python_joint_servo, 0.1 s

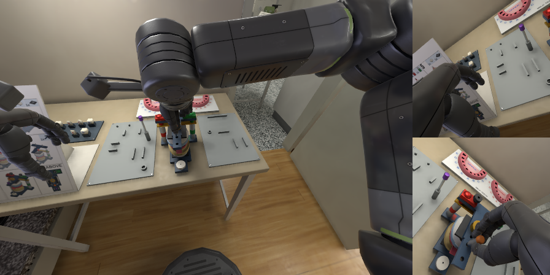R joints 135 19 -98 111 84 -83 92, 463 2 993, 1 -2 -100, 100 1 1, 4, tips 16 37 124, 24 56 125, 7 55 125, -10 43 56, -22 42 51. L joints 146 67 -100 135 89 -92 76, 394 248 1013, 1 0 -100, -99 -17 -1, 74, tips 15 -2 124, 24 -91 126, 7 -92 125, -10 -40 66, -21 -39 59. Torso joints 170. Base. Camera 170 -16 1250, 67 -16 -72, -20 -98 4
right.servo_j([2.356, 0.331, -1.714, 1.937, 1.461, -1.453, 1.601])
right.gripper.move(0.004)
right.move_thumb(0.016, 0.037, 0.124)
right.move_index(0.024, 0.056, 0.125)
right.move_middle(0.007, 0.055, 0.125)
right.move_ring(-0.010, 0.043, 0.056)
right.move_little(-0.022, 0.042, 0.051)
left.servo_j([2.553, 1.161, -1.743, 2.351, 1.553, -1.602, 1.321])
left.gripper.move(0.074)
left.move_thumb(0.015, -0.002, 0.124)
left.move_index(0.024, -0.091, 0.126)
left.move_middle(0.007, -0.092, 0.125)
left.move_ring(-0.010, -0.040, 0.066)
left.move_little(-0.021, -0.039, 0.059)
torso.move(0.170)
base.move(0.000, 0.000, 0.000)

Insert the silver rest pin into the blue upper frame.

right.servo_j([2.353, 0.323, -1.726, 1.952, 1.440, -1.457, 1.618])
right.gripper.move(0.000)
right.move_thumb(0.015, 0.048, 0.120)
right.move_index(0.023, 0.052, 0.123)
right.move_middle(0.006, 0.049, 0.122)
right.move_little(-0.021, 0.041, 0.051)
left.gripper.move(0.075)
